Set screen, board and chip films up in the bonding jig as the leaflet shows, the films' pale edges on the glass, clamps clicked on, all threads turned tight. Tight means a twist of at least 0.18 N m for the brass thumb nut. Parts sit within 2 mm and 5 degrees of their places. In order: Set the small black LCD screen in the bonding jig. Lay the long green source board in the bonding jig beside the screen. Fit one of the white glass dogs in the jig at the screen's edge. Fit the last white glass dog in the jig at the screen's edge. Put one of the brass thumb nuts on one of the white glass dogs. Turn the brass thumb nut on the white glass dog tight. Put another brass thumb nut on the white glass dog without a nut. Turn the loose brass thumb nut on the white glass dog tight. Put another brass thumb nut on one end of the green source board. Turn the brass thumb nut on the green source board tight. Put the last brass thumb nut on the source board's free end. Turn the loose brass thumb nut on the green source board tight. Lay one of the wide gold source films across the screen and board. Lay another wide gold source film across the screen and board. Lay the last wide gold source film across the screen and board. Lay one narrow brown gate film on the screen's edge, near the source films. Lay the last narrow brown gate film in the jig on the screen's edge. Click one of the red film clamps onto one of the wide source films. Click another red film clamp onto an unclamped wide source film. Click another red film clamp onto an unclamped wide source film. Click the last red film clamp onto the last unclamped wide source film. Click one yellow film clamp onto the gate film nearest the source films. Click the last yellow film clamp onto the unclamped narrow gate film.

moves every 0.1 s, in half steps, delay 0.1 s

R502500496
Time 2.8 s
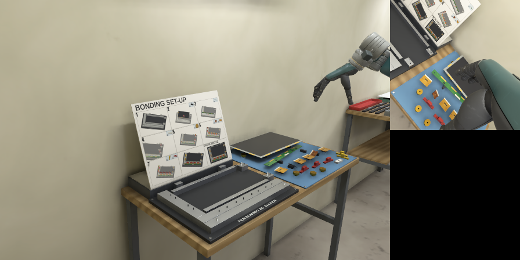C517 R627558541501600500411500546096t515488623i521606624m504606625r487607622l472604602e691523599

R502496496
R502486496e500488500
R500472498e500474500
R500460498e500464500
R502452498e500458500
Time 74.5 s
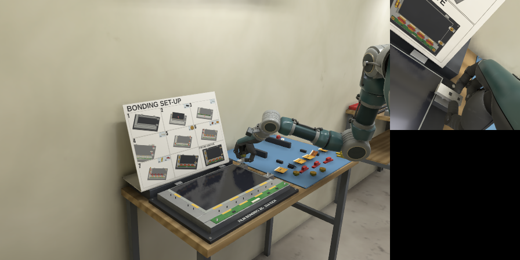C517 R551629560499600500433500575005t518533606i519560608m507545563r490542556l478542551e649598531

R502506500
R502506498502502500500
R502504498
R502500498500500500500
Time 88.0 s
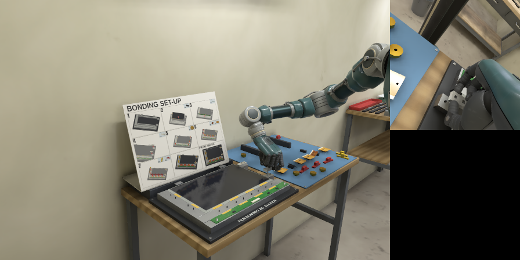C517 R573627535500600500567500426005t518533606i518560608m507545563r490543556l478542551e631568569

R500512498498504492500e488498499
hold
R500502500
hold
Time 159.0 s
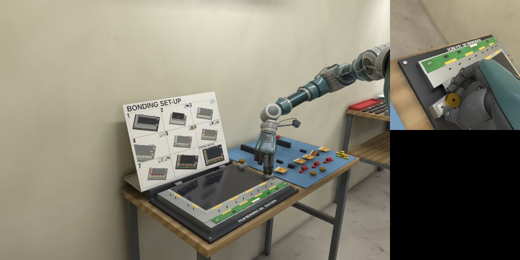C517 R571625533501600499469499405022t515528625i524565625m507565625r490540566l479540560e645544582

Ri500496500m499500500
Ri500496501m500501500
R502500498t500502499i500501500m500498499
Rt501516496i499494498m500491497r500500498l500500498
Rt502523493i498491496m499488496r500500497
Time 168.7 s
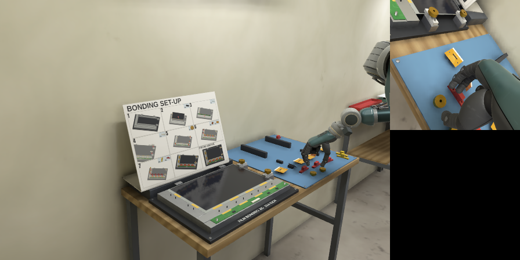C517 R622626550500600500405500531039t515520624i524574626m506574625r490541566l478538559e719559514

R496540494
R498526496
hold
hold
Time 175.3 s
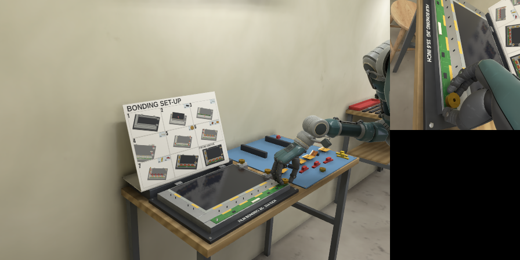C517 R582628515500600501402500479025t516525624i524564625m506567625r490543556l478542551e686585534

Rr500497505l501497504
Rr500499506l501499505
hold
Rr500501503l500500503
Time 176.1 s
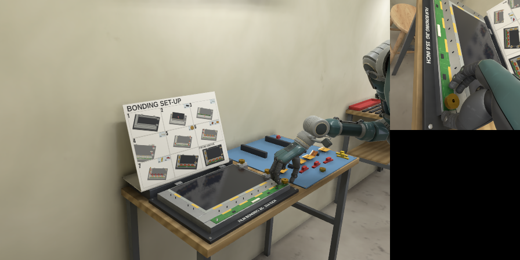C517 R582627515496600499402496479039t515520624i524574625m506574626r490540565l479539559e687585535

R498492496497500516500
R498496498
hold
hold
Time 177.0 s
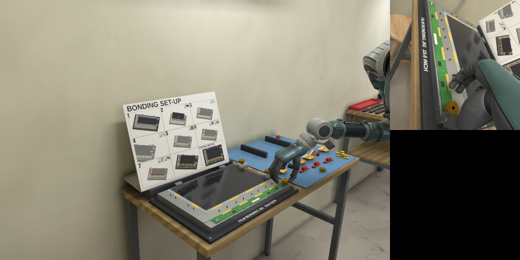C517 R580626513487599497403487479042t515517624i524574625m506574626r490540566l479539560e690584532

R475500492t500506500
R474500500t499507500
R477500511500500500500t498508500
R481500519t496506499
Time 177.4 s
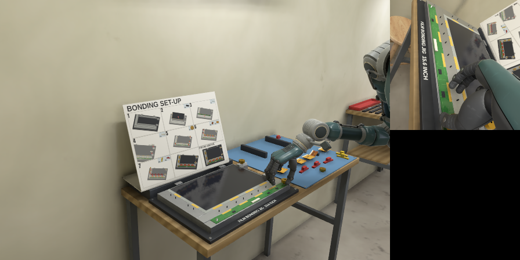C517 R575626510488599496403487479041t518517625i524574625m506574626r490540566l479539560e685588530

R490500525t494504499
R500502528t492500499
R512502525t492497500
R521502519t493493501
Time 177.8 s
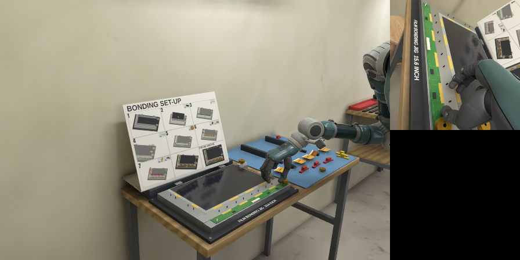C517 R573626514487599496403487479030t518528623i524574625m506574626r490540566l479539560e683588534

R526502506t495490501
R528504496t498488502
R527504486t502486502e525492484
R523502479t505487502
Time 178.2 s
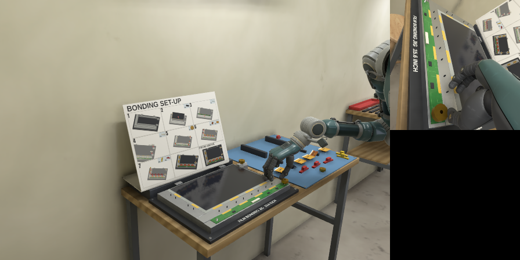C517 R576626517487599497403487479032t508527623i524574625m506574626r490540566l479539560e687585535

R512500473t509492501
R500500472t510498501
R489502477t507502500
R481502483t504504500
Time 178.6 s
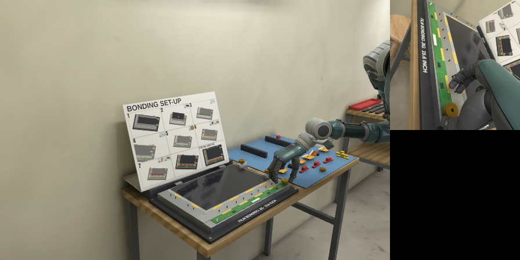C517 R579626512487599497403487479046t514512625i524574625m506574626r490540566l479539560e689585531

R478500493t500505500
R478500499t497506500
R481500509t496506499
R483500517t495506499
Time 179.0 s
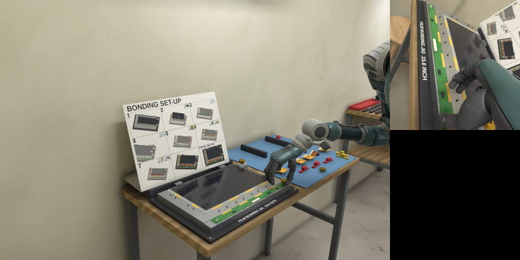C517 R575626510488599496403487479042t519516625i524574625m506574626r490540566l479539560e685588530

R490500525t493505499
R500502528t491502500
R512502525t490498500
R521502519t491493501
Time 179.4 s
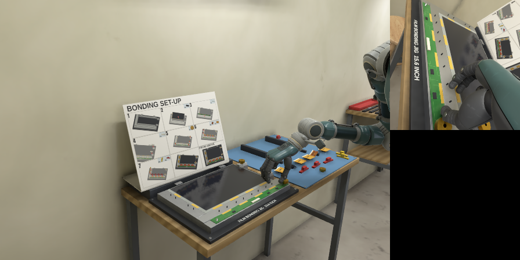C517 R573626514487599496403487480031t519528623i524574625m506574626r490540566l479539560e683588533

R529502508t494490501
R530504498t498487501
R525502486t502487502
R521502479t505488502
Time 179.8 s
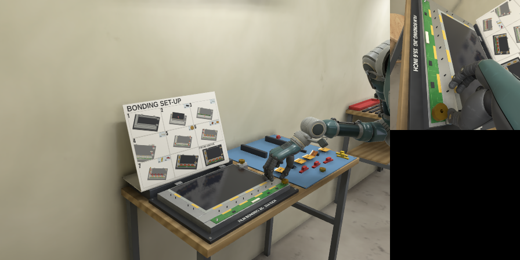C517 R577626517487599497403487479033t508525623i524574625m506574626r490540566l479539560e687585534

R510500471t507493501
R500500470t509498500
R489500477t506502500
R483500483t504505500
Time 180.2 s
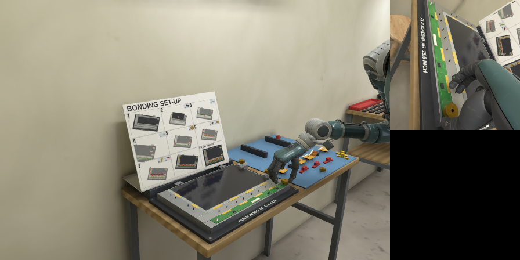C517 R579626512487599497403487479047t513512625i524574625m506574626r490540566l479539560e689585531

R478500493t501506500
R476500501t499507500
R479502509t497506500
R483500517t495506499
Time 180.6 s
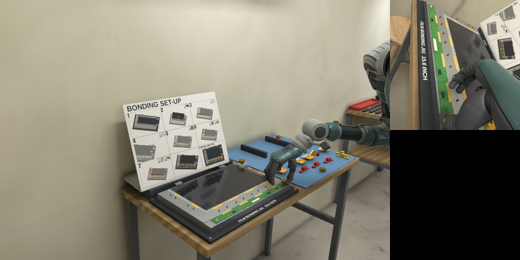C517 R575626510488599496403487479043t519516625i524574625m506574625r490540566l479539560e685588530

R492500525t493505499
R500502528t492502499
R514504525t491498500
R521502519t492493501
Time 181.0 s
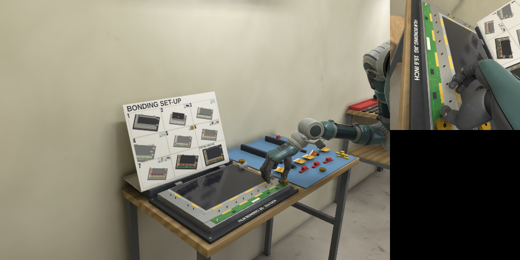C517 R573626514487599496403487480031t519528623i524574625m506574625r490540566l479539560e683588533

R529502508t494490502e528484500
R530502498t497487502
R535504488t501486502
R535502482t504488501
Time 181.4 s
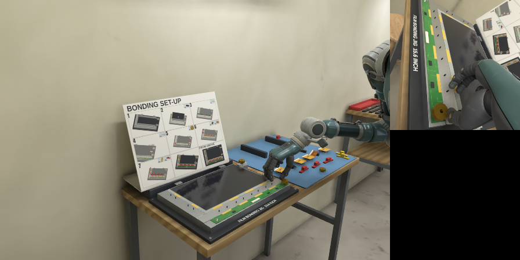C517 R577626517487599497403487479032t508526623i524574625m506574626r490540566l479539560e687585534

R525500484t507493501
Rt505501500
Rt503504500
Rt502505500
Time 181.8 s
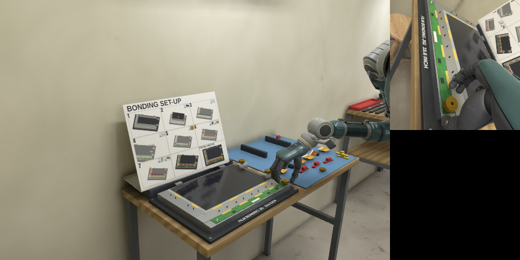C517 R582626515487599497403487479044t513515625i524574625m506574626r490540566l479539560e692583531

R498500496
R489500487
R480500475
R478500475
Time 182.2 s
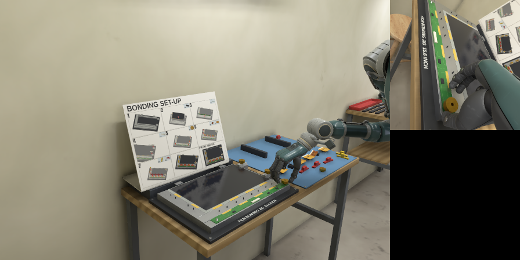C517 R581626514487599496403487479039t515519625i524574625m506574626r490540566l479539560e691584531

R477500481t500503499
R475500492t500506499
R474500500t499507499
R477500511t498508499
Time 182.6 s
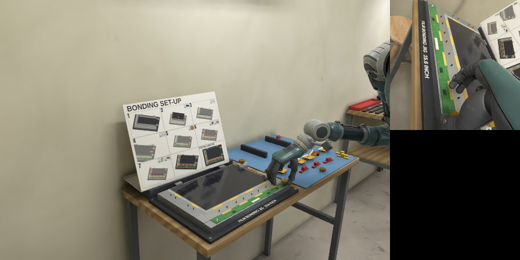C517 R577626510488599496403487479043t517515625i524574625m506574626r490540566l479539560e686588529

R481500519
R490500525t494505500
R500502528t492500500
R514502525t492497500
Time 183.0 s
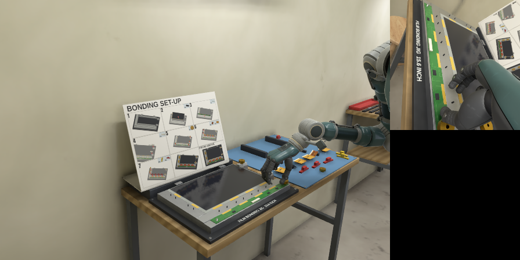C517 R573626513487599496403487479033t519526624i524574625m506574626r490540566l479539560e683589531

R521502519t493493501
R526502506t496490501
R528502498t499487502
R527504486t502486502
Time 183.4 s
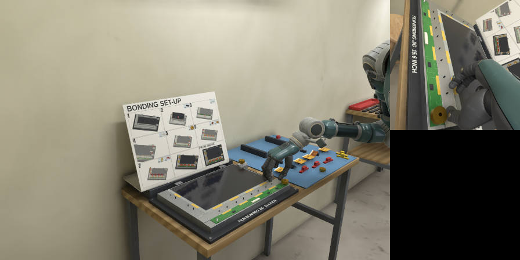C517 R575626517487599497403487479029t510529623i524574625m506574626r490540566l479539560e686586534

R523504479t505486502
R512500471t508491501
R500500470t509497501
R489500477t506501500
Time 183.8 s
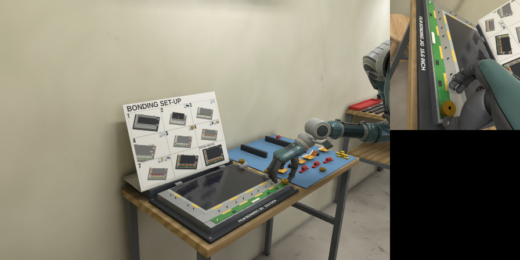C517 R579626514487599496403487479045t512513625i524574625m506574625r490540566l479539560e689585531

R483502483t503504500
R478500493t500506500
R478500501t498507500
R479500511t497506499
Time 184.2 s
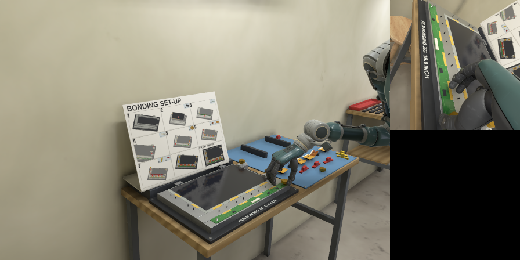C517 R576626510488599496403487479044t518515625i524574625m506574626r490540566l479539560e686588529

R483500517t495506499
R490500525t493505499
R500502528t490502500
R512502525t490498500
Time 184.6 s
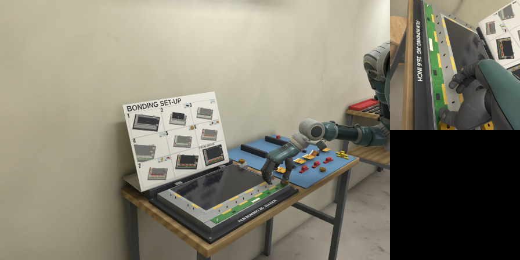C517 R573626512487599496403487479034t521525624i524574625m506574626r490540566l479539560e683589531

R521502519t491493501
R529502508t494490501
R530504498t497488501e530486492
R525502486t501487502
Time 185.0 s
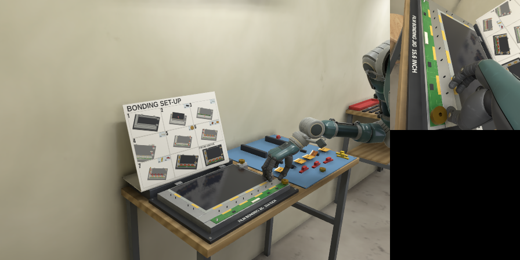C517 R575626517487599497403487479030t509529623i524574625m506574626r490540566l479539560e686586534

R521502477t504489502
R510500471t507493501
R500500472t509498501
R489500479t507501500
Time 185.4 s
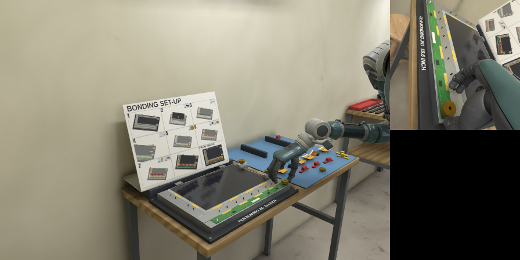C517 R579626514487599497403487479045t510514625i524574625m506574625r490540566l479539560e689585530

R483500483t505504500
R477500491t503505499
R476500499t501506499
R479500509t499506499
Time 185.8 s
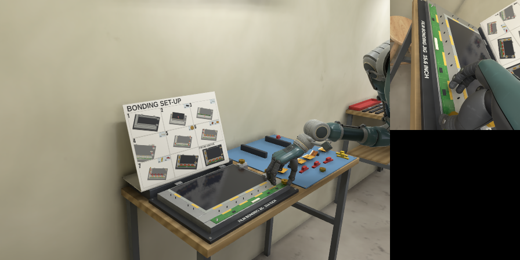C517 R576626510488599496403487479044t518515625i524574625m506574626r490540566l479539560e686588528

R485500517t496506500
R492500525t494505500
R500500528t491503500
R512502525t489499500
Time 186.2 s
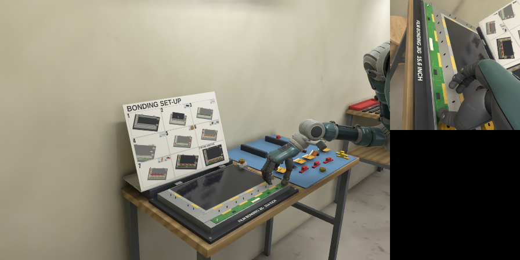C517 R573626512487599496403487479035t523523624i524574625m506574626r490540566l479539560e683589531

R521504519t489494501
R527504508t492489501
R532504498t496486502
R535502488t500485502
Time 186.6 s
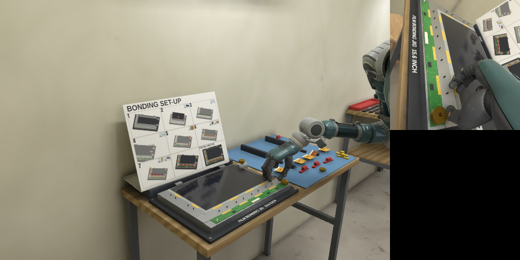C517 R575626517487599497403487479029t510530623i524574625m506574626r490540566l479539560e686586533

R537502484t503485502
R527500484t507490501
Rt505500500
Rt504505500
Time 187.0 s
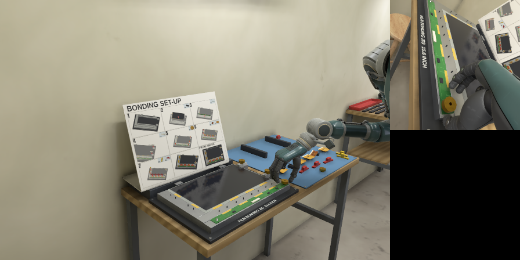C517 R582626515487599497403487479044t511514625i524574625m506574625r490540566l479539560e692583531

hold
R498500498500498500500i500498500m501498500
R500502498502486498500t501504499m500497499
R502502500504470496500t501516497i499492499m500492498r500501498l500500498
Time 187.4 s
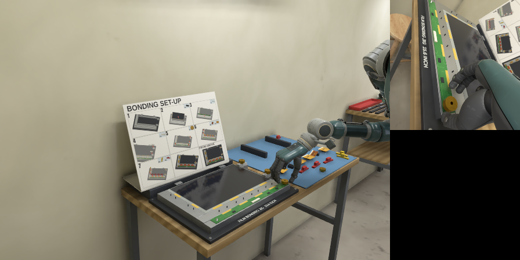C517 R582626515487599496403487479040t515519625i524573625m506573625r490540566l479539560e692583531

R502504500503452492500t500504500i500499500m500498500r499500500l501500500e457458611
R502504500505440490500t501512498i499494499m500494499r500500499l501500499
R500502500507436490500t499495501i500504501m500504501r500500502l500500501
R500502500505440490500t499494501r500500501e422444597
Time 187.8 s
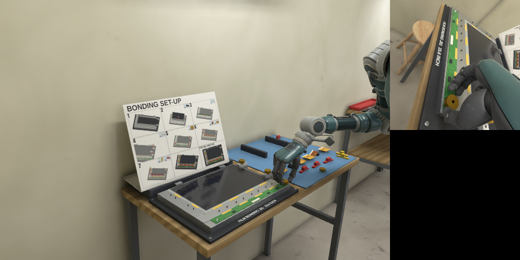C517 R583627515493600496414493450026t516527624i523568625m506568625r490540565l479539559e684575551

R500500500503452492500t498492501
R502500498504466494500t499497500
R502500498502480498500t499500500
Rt500501500
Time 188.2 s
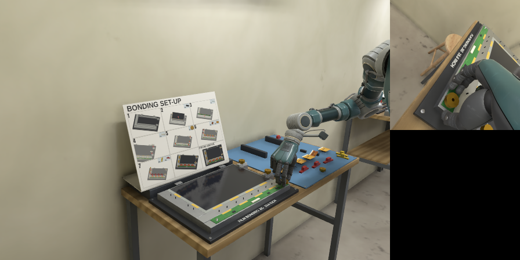C517 R583628516500600499436499423036t515521625i523572626m506572625r490540566l478539560e670566566

hold
hold
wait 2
R502500496
hold
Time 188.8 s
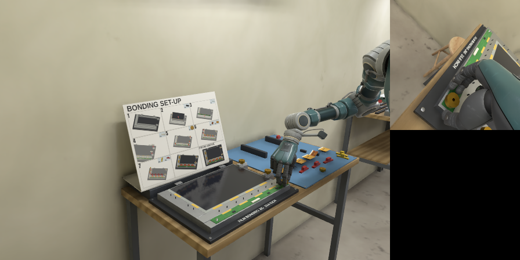C517 R583628516500600499439499421035t515521624i523572626m506572625r490540566l478539560e669566567

hold
R502500498
hold
Rt500503500i500496500m500497500
Rt500506500i500494500m500495500
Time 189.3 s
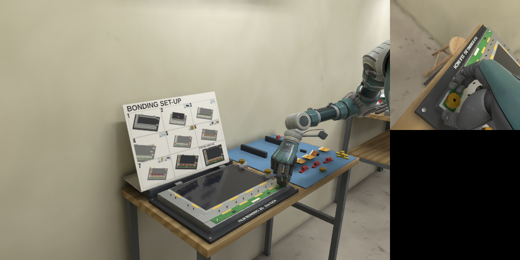C517 R583628515500600499439499421035t515522624i523572626m506572625r490540566l478539560e670566567

Ri500493500m500495500
Rt500505500i500493500m500495500
Rt500505500i500493500m500495500
Rt500505500i500493500m500495500
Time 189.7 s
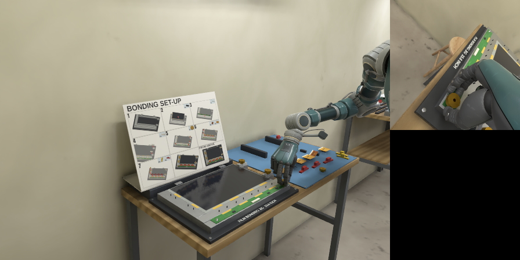C517 R583628515500600499439499421021t515528625i523563626m506566625r490540566l478539560e670566567

Rt500502500i500494500m500500499
Rt501513496i499493497m500493497r500500499l501500499
Rt503527489i498487494m499487494r500500497l501500497
Rt503529488i497486493m499486494
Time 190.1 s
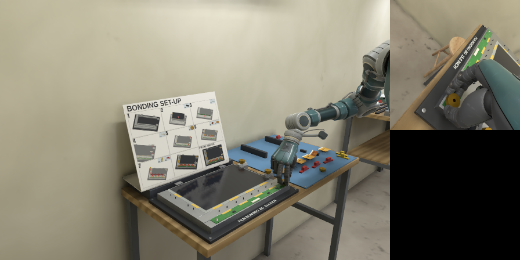C517 R583628515500600499439499421016t515530624i524560626m506564625r490540565l479539559e669566567

R500500498500502500500t502525490i497487495m500487495r500500497l501500497
R500498498502514500500t502524491r500500497l501501497
R500498498502532498500
R500498498502556498500i498487495r500500497l500500498
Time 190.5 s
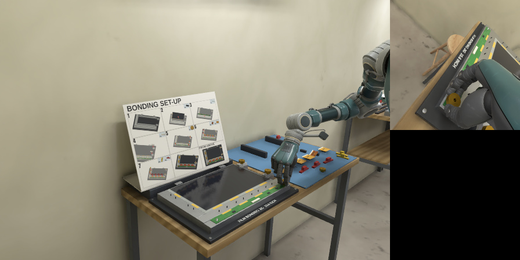C517 R583628515501600499434500425015t515532624i523560625m507564625r490540561l479540555e671567566

R500498498502576500500l500500498e572568399
R500500498502588502500r500501497l500500498
R500500500502590500500
R500500500502590500500t504526489m498485493l500501499
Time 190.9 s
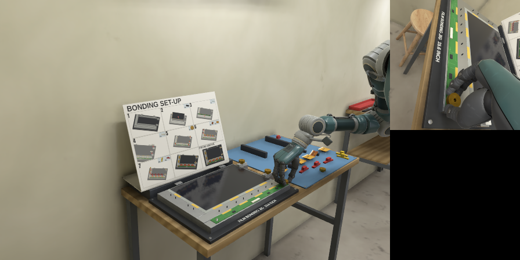C517 R583628515501600499404500470015t514532624i524559625m507565625r490540558l479540553e683579547

R500500502502590498500t505529487i497485494m498483492r499501499l500501499e515552359
R500500502502590498500t506532485i497483493m499481491e496536404
R500498502502584498500t506533484i497482492m499480490r500501499l500501499e482526443
R502498502502554500500r500502499e484516471
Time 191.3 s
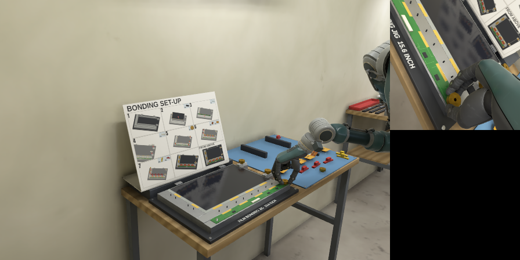C517 R583628514501600499406501533014t513532624i525559625m507565625r490541557l478541551e687591519

R502498502t508533484m498479490
hold
hold
R500498500502512500500e492504500
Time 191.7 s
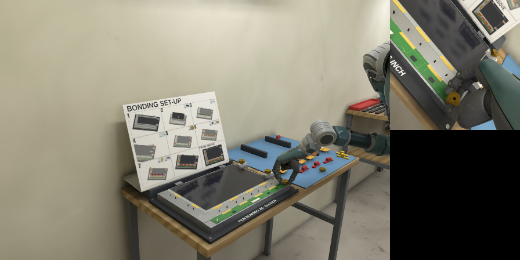C517 R583628515501600499412501548013t513533623i527558625m505564625r490543556l478542551e685593515

R500498500500528500500e486508497
R500498502500548500500e471516492
R500498502500558500500t510532484i493483492e459520491
R500498502502542498500e468516496
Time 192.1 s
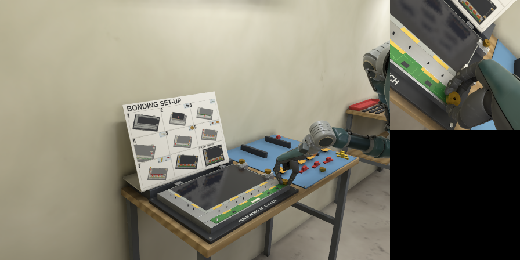C517 R583628515500600498427501568013t511533623i527558625m506565625r490543556l478542551e683594513

R502498502502518498500
Rt513533484
hold
R504498504500502500500
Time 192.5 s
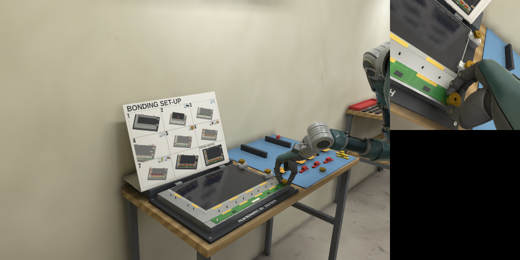C517 R582628514500600499436501577014t510533623i524559625m505565625r490543556l478542551e678596512

R504498504500514500500t514534484i496482492e488506505
R504498504502528498500e474510506
R504498504502548498500e454518497
R504498504500560498500t515534483i496481492m500481491e450520471
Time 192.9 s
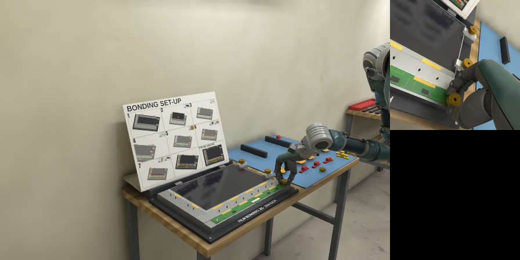C517 R582628514500600498447501585014t511532623i524559625m505564625r490543556l478542551e676597512

R506498504500544498500
R506498502
R506498502502504498500
hold
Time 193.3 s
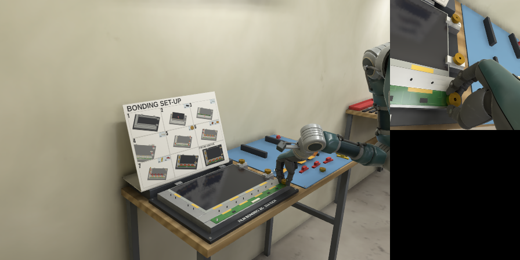C517 R582628515499600498469501595014t511532623i524559625m506565625r490543556l478542551e670600508

Rt517534483
R506498502500504498500
R506498504500514498500
R506498504502530498500
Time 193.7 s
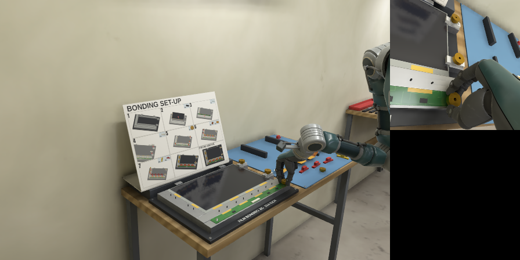C517 R582628515499600498471501596015t511532623i524559625m506565625r490543556l478542551e669600507

R506498504502550498500e457514455
R508498503500562496500e445514457
R512500499500544496500t495525488m499480492
Rt492514494i498483493
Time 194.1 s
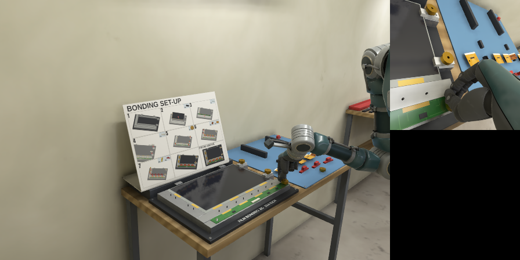C517 R581628517499600499505501600000t529552616i521556624m506558623r490543556l478542551e662602500

R507500488500502498500
Rt492514492i500481492m500486493
R509500487t496513493i501481492
Rt494503498i503488495m501492496r500499502l500499501
Rt490484505i503502499m501504500r500499504l501498505
